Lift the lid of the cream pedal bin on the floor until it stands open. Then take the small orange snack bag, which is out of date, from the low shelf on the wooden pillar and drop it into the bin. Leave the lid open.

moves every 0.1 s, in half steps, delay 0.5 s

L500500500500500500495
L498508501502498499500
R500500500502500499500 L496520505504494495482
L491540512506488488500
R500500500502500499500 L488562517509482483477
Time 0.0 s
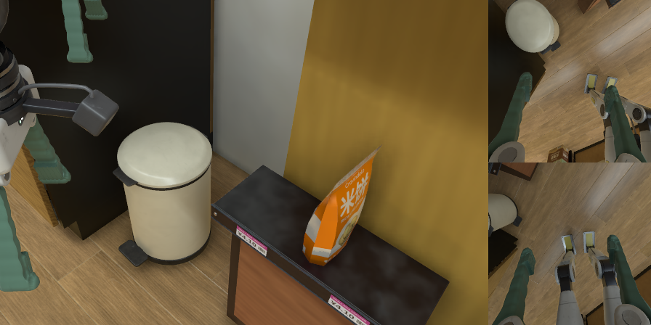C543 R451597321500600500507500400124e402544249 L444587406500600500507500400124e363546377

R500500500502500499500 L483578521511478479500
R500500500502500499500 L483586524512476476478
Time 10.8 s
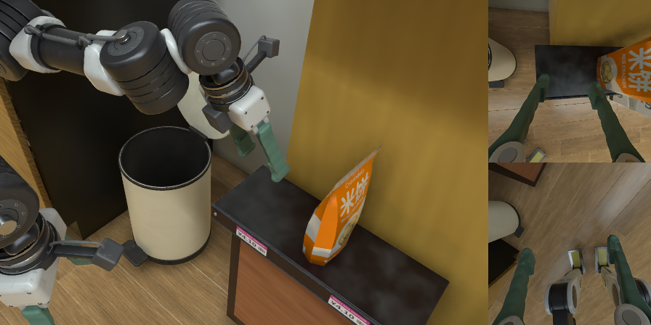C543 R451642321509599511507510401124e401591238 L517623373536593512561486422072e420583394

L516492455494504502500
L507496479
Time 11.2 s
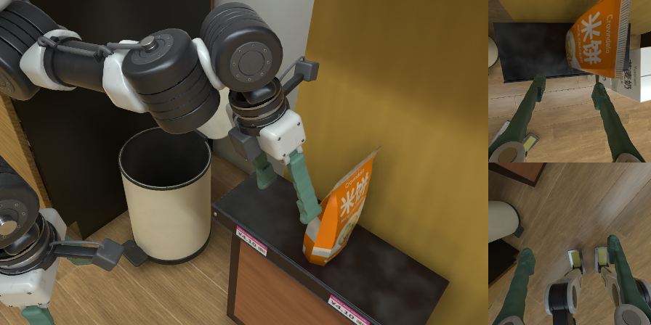C543 R451642321509599511507510401124e401591238 L524619350531595501557482420082e430579376

hold
hold
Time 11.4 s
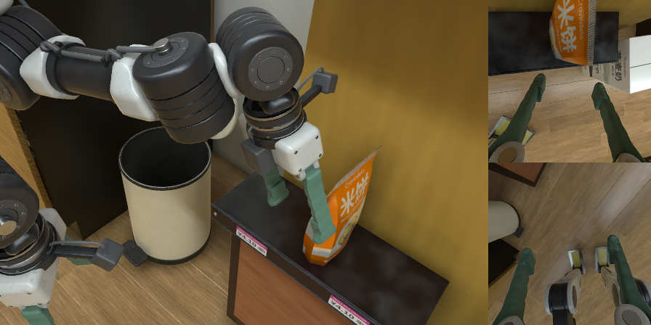C543 R451642321509599511507510401124e401591238 L527618343529596498555481419082e432577372

hold
L510500513
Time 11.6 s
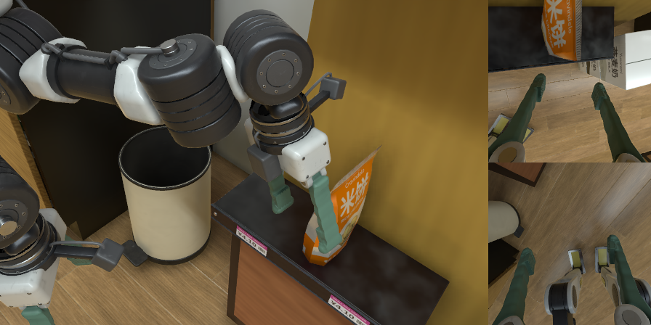C543 R451642321509599511507510401124e401591238 L528617342530595497555480419082e432577371

L522500526
L543500545498500501500
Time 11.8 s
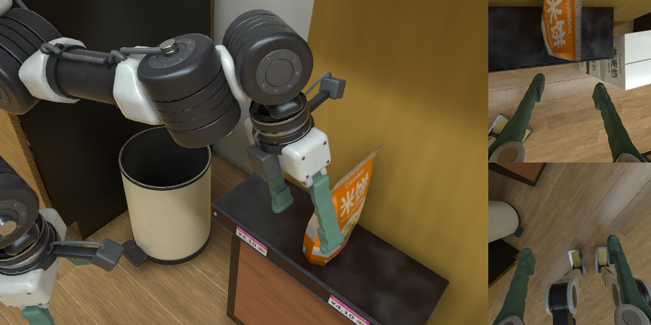C543 R451642321509599511507510401124e401591238 L528617342530595497555480419085e432577371

L560500560498500501494
L564502566
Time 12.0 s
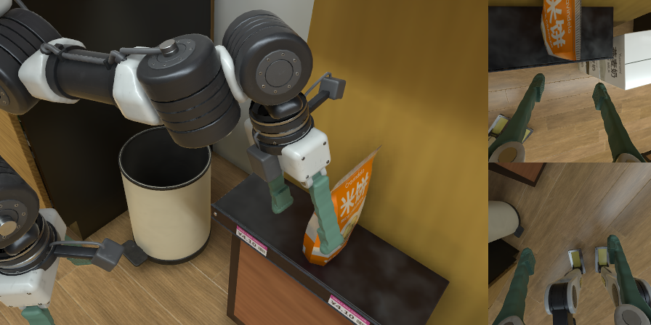C543 R451642321509599511507510401124e401591238 L527617342530595497555480419085e432577371

L561502562500500497482
L547502547
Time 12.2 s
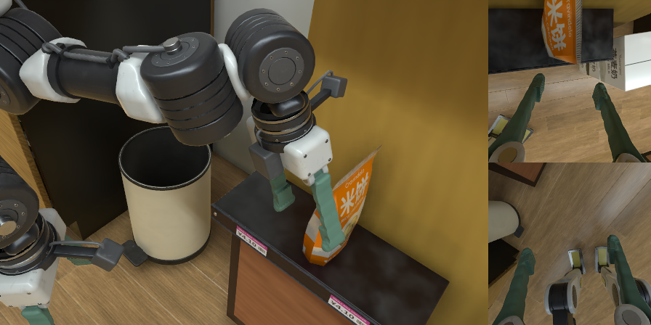C543 R451642321509599511507510401124e401591238 L530617344530595497555480419085e432577371

L532502531
L515500516
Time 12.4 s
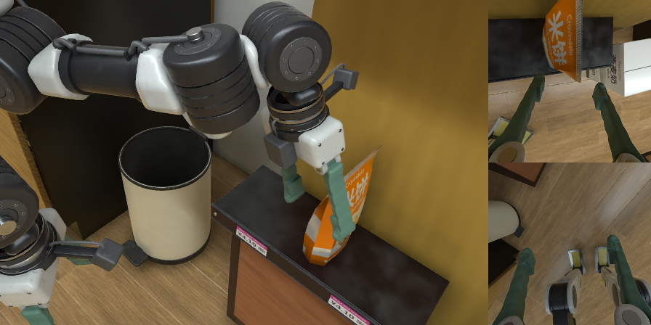C543 R451642321509599511507510401124e401591238 L536617350529596496555480419085e436575369

L505500506
L501498502500500500500
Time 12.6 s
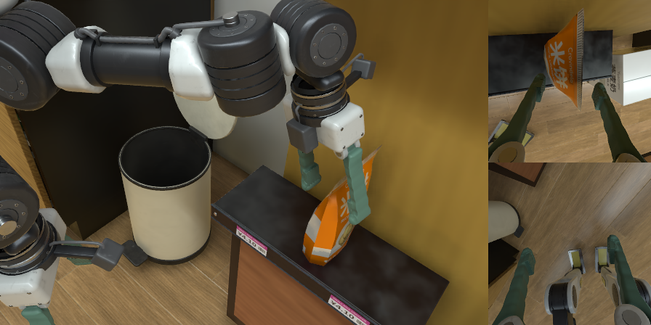C543 R451642321509599511507510401124e401591238 L542618357529595495555479419071e439572367

L501500502500500500460
L500500500500500500460
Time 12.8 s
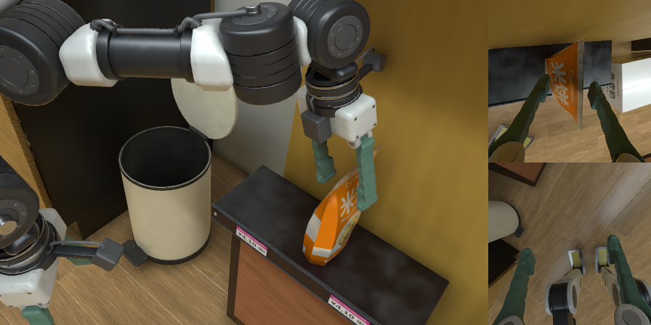C543 R451642321509599511507510401124e401591238 L546618360530595495555479419067e442570367

L500500500500500500460
L500500500
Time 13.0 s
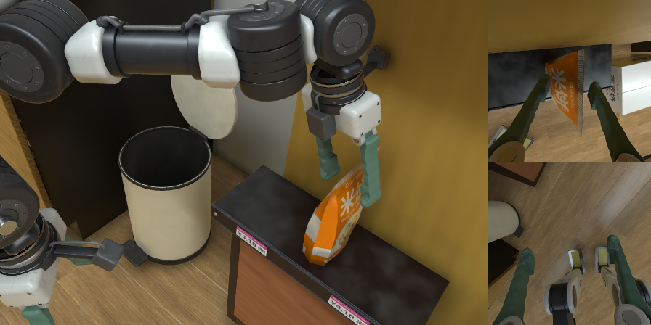C543 R451642321509599511507510401124e401591238 L546618361530595496555479419067e442570367

L500500500500500500461
hold
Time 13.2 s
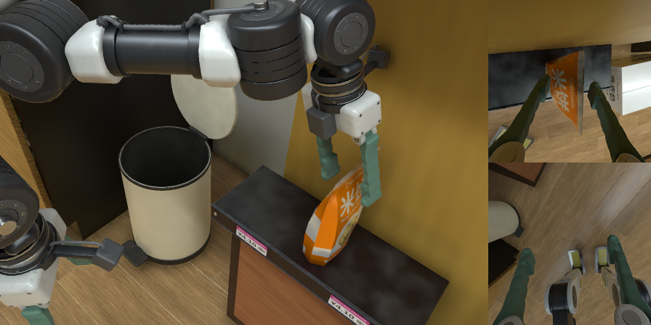C543 R451642321509599511507510401124e401591238 L547618361530595495555479419067e442569367

hold
hold
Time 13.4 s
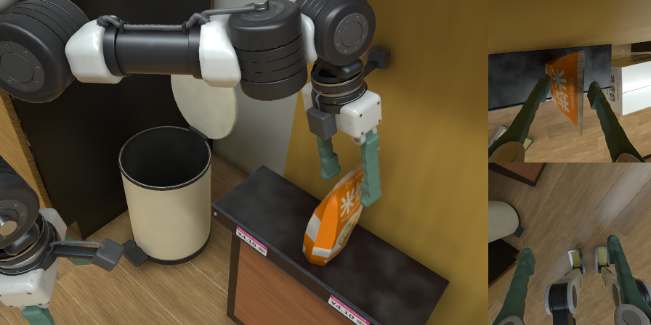C543 R451642321509599511507510401124e401591238 L547618361530595495555479419056e442569367

L500500500500500500492
hold
